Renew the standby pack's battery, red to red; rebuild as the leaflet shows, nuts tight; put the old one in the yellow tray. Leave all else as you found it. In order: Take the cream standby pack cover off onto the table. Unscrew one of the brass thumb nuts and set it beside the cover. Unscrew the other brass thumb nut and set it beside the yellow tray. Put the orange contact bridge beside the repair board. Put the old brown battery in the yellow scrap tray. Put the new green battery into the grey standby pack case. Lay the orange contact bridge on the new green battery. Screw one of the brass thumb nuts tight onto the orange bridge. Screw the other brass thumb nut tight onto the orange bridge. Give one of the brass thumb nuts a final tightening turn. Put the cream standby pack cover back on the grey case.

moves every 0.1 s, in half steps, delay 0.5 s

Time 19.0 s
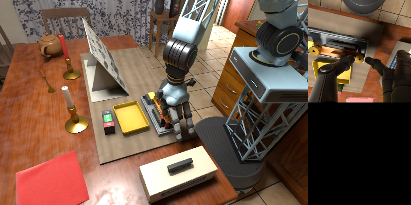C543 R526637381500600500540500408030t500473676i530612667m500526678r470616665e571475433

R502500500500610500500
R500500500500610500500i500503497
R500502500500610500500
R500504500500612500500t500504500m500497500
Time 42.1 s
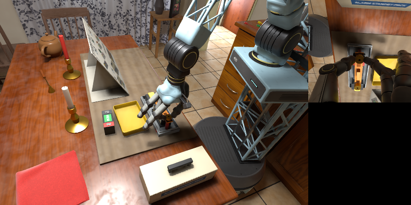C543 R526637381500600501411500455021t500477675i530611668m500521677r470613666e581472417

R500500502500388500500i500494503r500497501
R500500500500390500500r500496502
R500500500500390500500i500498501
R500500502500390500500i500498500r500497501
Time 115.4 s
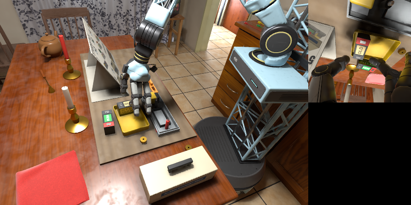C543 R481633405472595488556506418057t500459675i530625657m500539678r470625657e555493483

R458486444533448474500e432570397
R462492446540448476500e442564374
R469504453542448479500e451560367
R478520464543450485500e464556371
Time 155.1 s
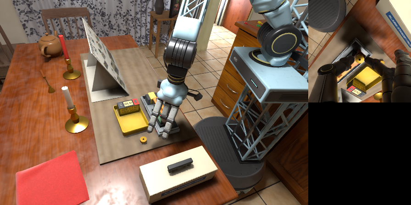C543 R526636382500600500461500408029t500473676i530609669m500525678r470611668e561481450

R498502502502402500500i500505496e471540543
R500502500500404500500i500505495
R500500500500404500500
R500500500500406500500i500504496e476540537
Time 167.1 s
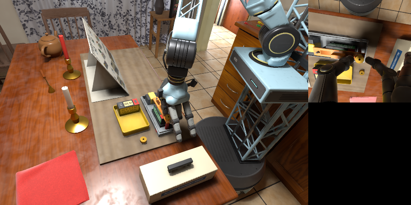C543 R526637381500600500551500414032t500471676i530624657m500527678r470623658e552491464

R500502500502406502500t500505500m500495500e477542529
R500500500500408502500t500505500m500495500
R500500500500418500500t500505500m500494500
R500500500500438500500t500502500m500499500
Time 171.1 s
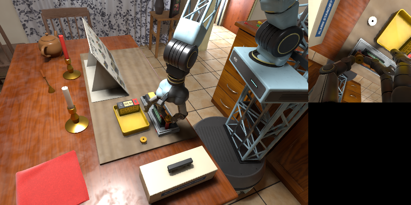C543 R526638381500600500421500561021t500477675i530595676m500521678r470598675e572474430

Rt500499499
R500500500m500501499
Rt500496500m500504500
Rt500494500i500512494m500506500r500512493
Ri500520489r500515491
Rt500497500i500517490r500515490
R500492500i500517488m500501500r500513491
R500472500i500511492r500512491
R500450500500492500500t500499500i500508494m500501500r500510492
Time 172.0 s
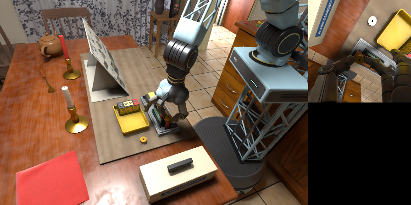C543 R526637381500600500420500561027t500474675i530595675m500524678r470598675e572474430

R498440498500474500500i500504496
R491446495500456498500i500502498
R481462488500442498500m500501500e494500533
R470482481502436498500e471516525
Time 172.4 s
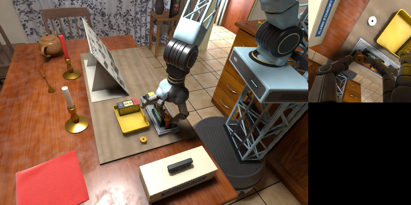C543 R526637381500600500420500561036t500469676i530615664m500529678r470615665e573474430

R459504472502434500500e451532515
R452520467500434500500
R448528463500434500500
R444530464500434500500
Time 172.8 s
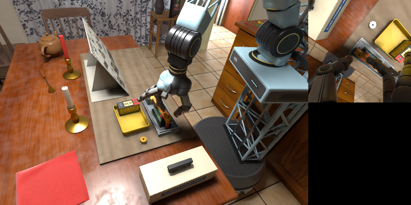C543 R525626381499600500412500547038t500468676i530623658m500529678r470624658e578470435

R446532462500434500500
R448534467500434500500
R455538471500434500500
R463544478500436502500e445558508
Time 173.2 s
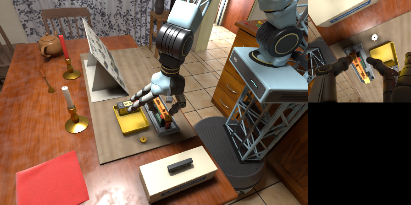C543 R518626376500600500400500502038t500468676i530624657m500530678r470624657e569475439

R476550483498440502500
R487550491498450502500
R496542496500468500500
R500530500500484500500
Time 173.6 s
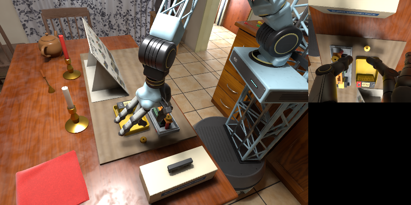C543 R507632368501600501410501456038t500468676i530624657m500530678r470624657e556486439

R500514500
R500504500498498502500
hold
hold
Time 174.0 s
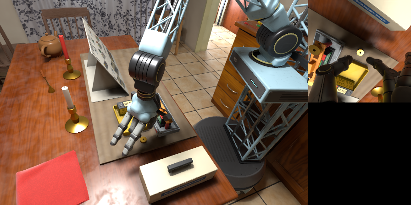C543 R501642365500600500436500423038t500468676i530624657m500530678r470624657e545498440

hold
hold
hold
R500520500
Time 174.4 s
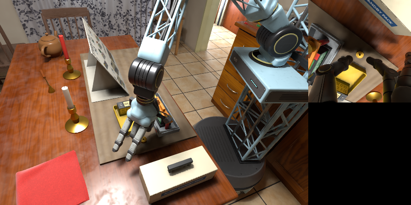C543 R501646364500600500442500418038t500468676i530624657m500530678r470624657e543500440

R500540500t500501500m500498500
R502548500t500505500m500495500
R502536498500500500500t500508500m500491500
R500518502t500510500m500490500
R500508500t500503500i500499501m500495499
Rt500506498i500495505m500490496r500497503
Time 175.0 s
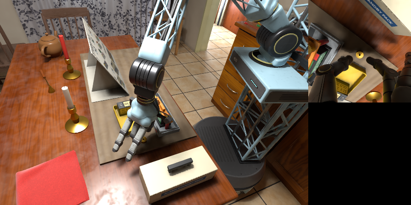C543 R501647364500600500442500418038t500468676i530624657m500530678r470624657e543501440

Rt500509497i500493506m500484494r500492506
R500502500i500493506r500491508
Rt500510497i500492506r500492506
Ri500492506r500492506
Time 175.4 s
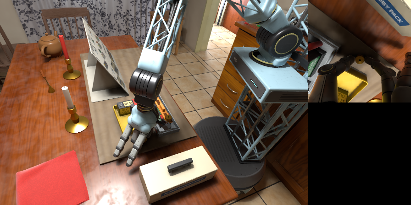C543 R501654364500600500442500418025t500474676i530624657m500523678r470624657e540505437

R500488500i500492506r500492505
R500466500i500492505r500492505
R506438515500498500500i500492505r500492505e523462530
R513414541r500492505e538444552
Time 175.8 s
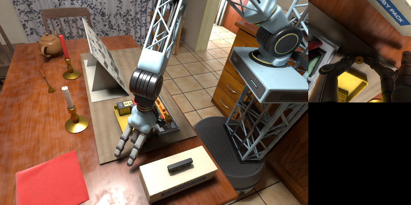C543 R501655364500600500442500418021t500476675i530618662m500520677r470618663e540505437

R518412572500496500500i500494504r500492504e552432571
R527424598500496500500e559432580
R532438611500494498500
R533444617i500500499r500496502
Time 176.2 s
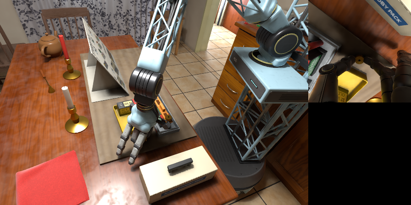C543 R501652364500600500442500418021t500476675i530609669m500520677r470608669e542503438

R533446617502496498500
R533448615502496498500
R529470603502494498500i500496502e559464564
R523518582i500494503e521494546
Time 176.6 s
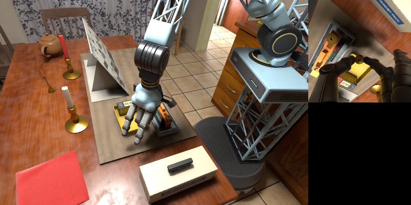C543 R504636377499600500444500417021t500476675i530602674m500520677r470599675e551490450

R514554553502496498500
R507560523
R503538506
R502518500
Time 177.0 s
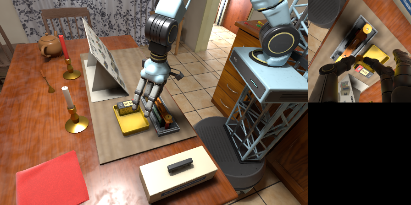C543 R511625400499600500447499415021t500476675i530601673m500520677r470595676e566478466

hold
hold
hold
hold
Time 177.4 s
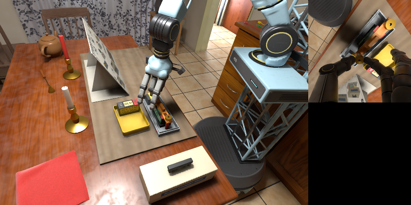C543 R514631412500600500450500414021t500476675i530596676m500520677r470595676e567479472

hold
hold
R498502500
R498504500498498500500
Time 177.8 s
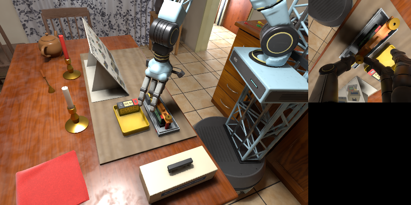C543 R514634412500600500449500414021t500476675i530596676m500520677r470595676e566480471

R500510500
R500514500
R500514500
R500510500
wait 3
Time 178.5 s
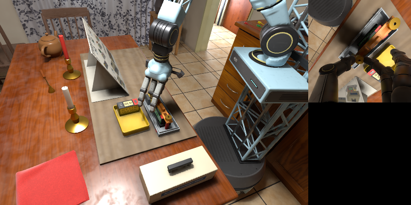C543 R514635412500600500450500413021t500476675i530596676m500520677r470595676e565480472

hold
hold
hold
hold
